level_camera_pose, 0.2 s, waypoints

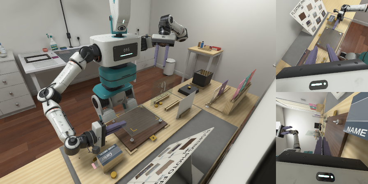R -63 535 522, 75 15 64, -11 99 -10, 4. L 132 277 743, -14 81 -57, -97 0 24, 40. Base. Camera 626, 2 53 85, 100 -3 0
R484634380575515564489599490004 L533569436486581443403500524040 B500500500

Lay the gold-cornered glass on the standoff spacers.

R484635381576513564490599491000 L533570436
